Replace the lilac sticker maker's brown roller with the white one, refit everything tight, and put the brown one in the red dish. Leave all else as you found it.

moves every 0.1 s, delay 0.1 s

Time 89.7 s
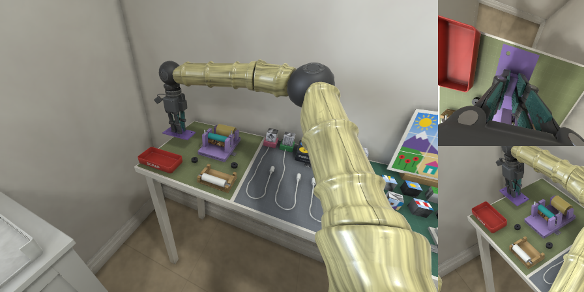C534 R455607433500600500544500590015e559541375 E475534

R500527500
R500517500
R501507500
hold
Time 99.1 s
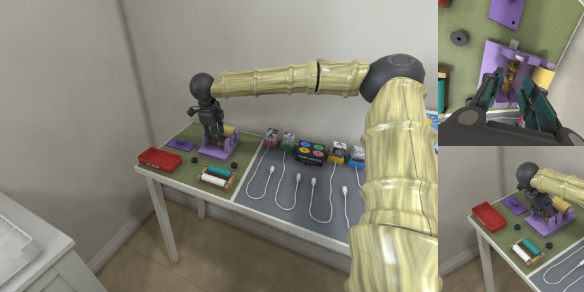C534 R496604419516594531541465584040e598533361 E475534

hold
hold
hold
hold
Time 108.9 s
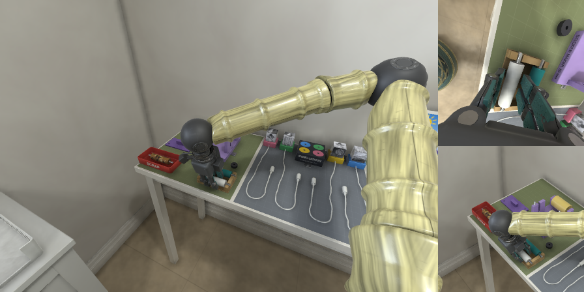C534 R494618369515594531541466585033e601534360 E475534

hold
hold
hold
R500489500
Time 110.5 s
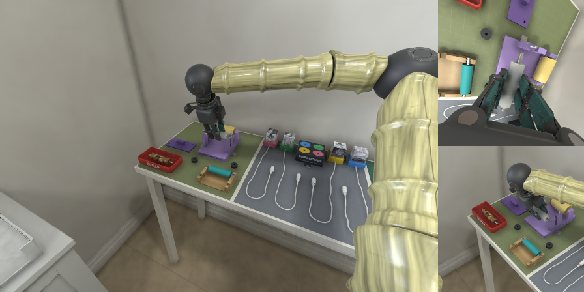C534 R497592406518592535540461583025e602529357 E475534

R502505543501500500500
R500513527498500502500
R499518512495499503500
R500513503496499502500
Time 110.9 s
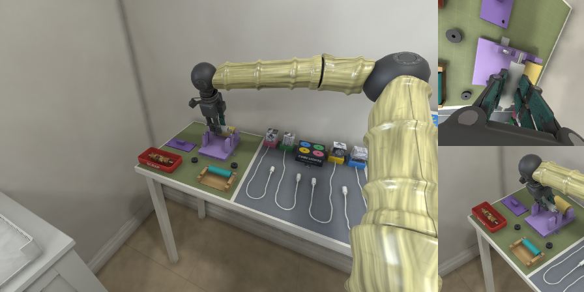C534 R498596422516593533541463583025e600532359 E475534

hold
hold
hold
hold
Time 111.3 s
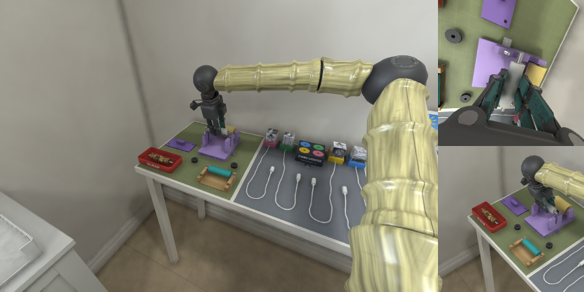C534 R498598422515594531541466585025e600533360 E475534

R499505500
R498510500
R499511500
R500511500
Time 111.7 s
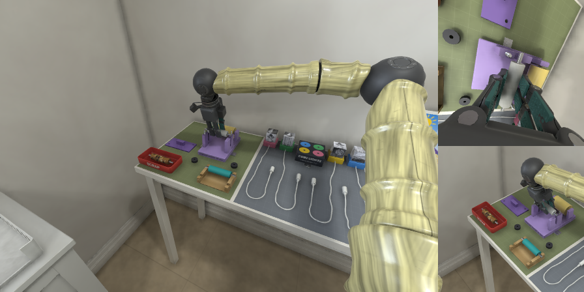C534 R497602422515594531541466585025e599534361 E475534

R500513499
R499517499
R499519500
R500519500
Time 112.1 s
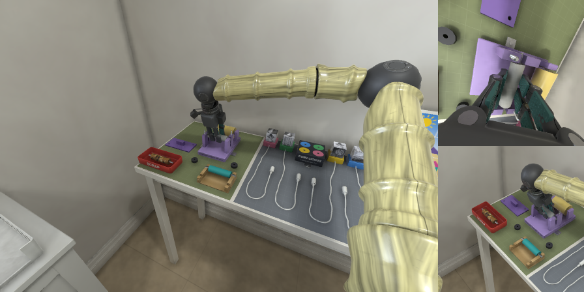C534 R497608422515594531541466585025e599536362 E475534

R500515499e501509503
R499511499
R499506500
hold
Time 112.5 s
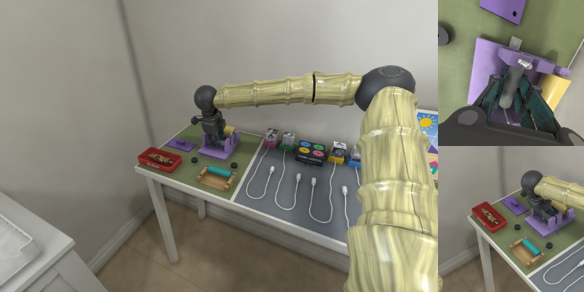C534 R497615422515594531541466585025e599539363 E475534

hold
R500499499500500500510
R500499500500500500508
hold
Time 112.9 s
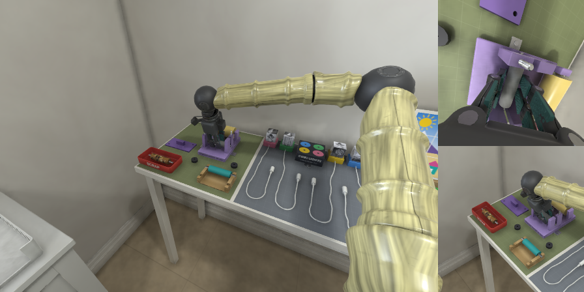C534 R497615422515594531541466585035e599539363 E475534

hold
R499498499
R498489495
R497478492
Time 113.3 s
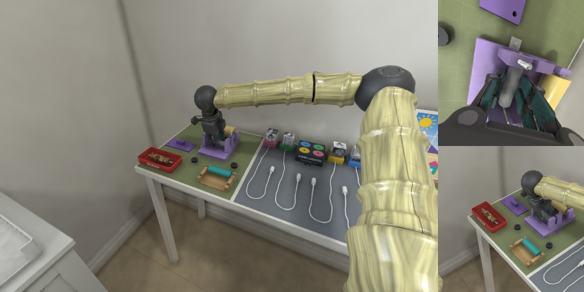C534 R497614422515594530541466585033e599539363 E475534

R495467489
R493461486500500500503
R492458483
R494461479
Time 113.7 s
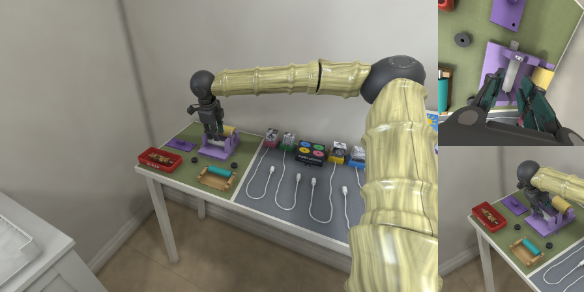C534 R495599417515594531541466585036e599533361 E475534

R498477468501501499500e504490493
R501494456502501499503e509495493
R503507450502500498500e509497494
R504513447503500498500e508498495
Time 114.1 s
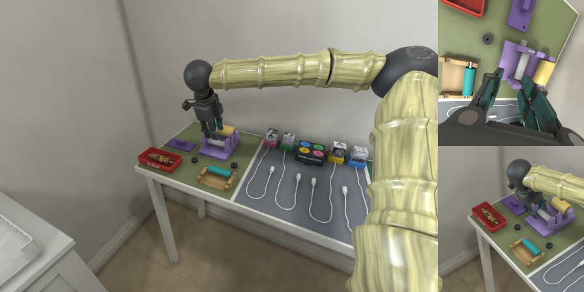C534 R494591401516593533541463583039e601528357 E475534

R504516447503500498500e506498496
R504518450e503498497
R505525463499500500500e504505500
R506532478496500501503e506513503
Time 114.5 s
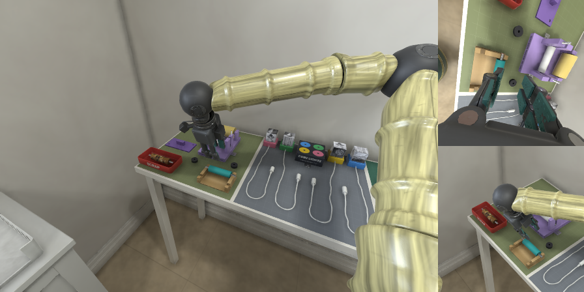C534 R495598379517591537540459582039e604527355 E475534

R506531492494501502500e507516504
R503524502495501502500e506515504
R501513503497500501500
R500505501
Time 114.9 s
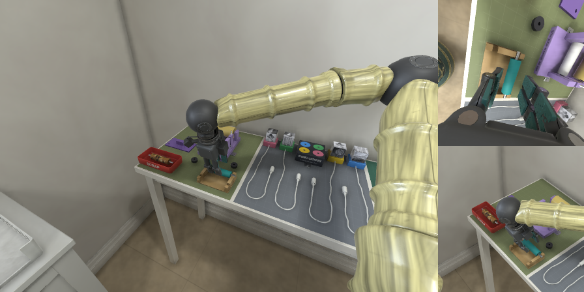C534 R497609377515594531541465584042e606533356 E475534

hold
hold
hold
R502509503500500500496
R503519506500500500493
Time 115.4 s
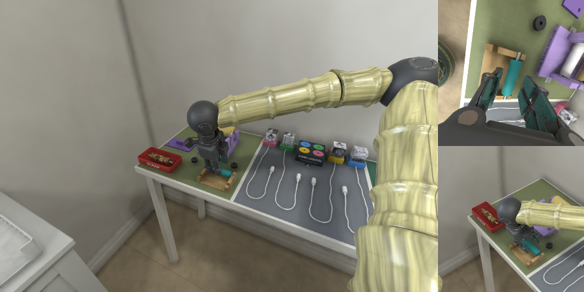C534 R497610377515594531541466584042e606534357 E475534

R503521507
R502516506
R501510503
hold
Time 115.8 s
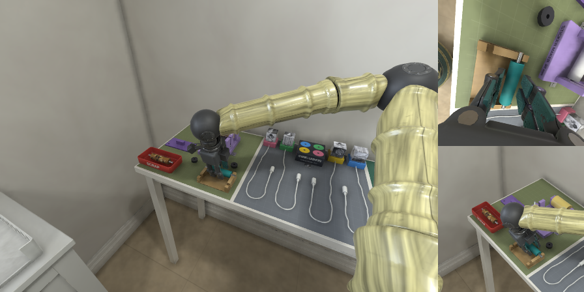C534 R499618379515594530541466584035e607537358 E475534

hold
R500500500500500500465
hold
hold
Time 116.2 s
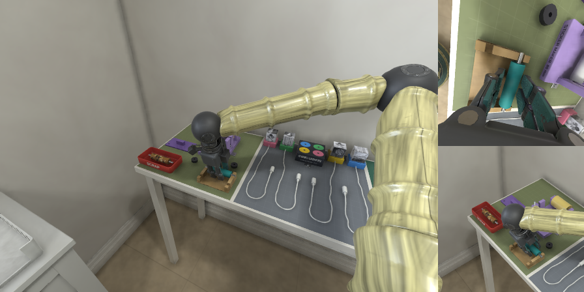C534 R499619380515594530541466585032e607538358 E475534

hold
hold
hold
R499488499501500500500
R499475499
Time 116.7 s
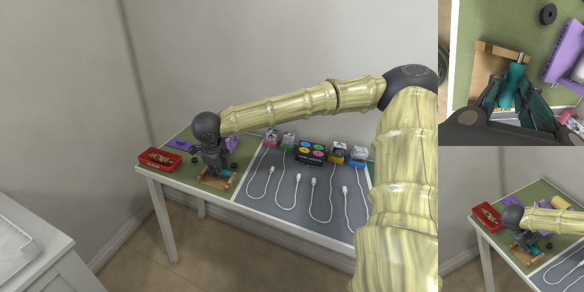C534 R499619380515594530541466585025e607538358 E475534

R499462500501500499500e503489494
R500455503502500499500e502485492
R499455514502500499500e500483492
R498460526502500498500e497486495
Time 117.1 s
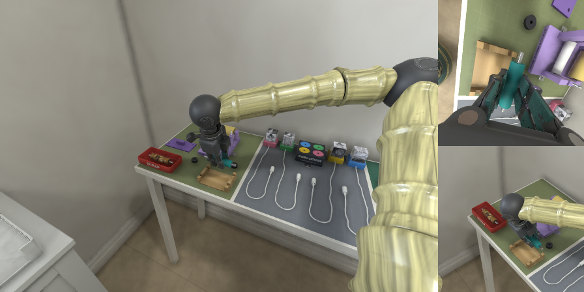C534 R499604380515593532541464584025e608533355 E475534

R497474540502500498500e493494501
R497489549503500499500
R498497553
R497499552503500499500
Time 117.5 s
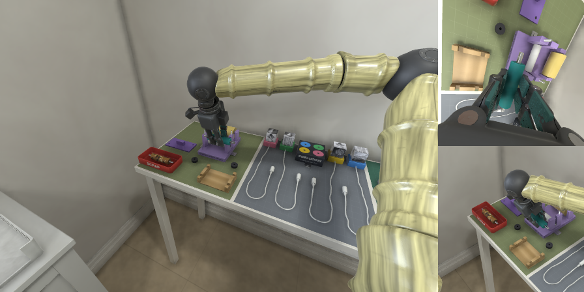C534 R498592397517592535540461583025e606529355 E475534

R497502550
R497506545503500499500
R498513529
R499517512
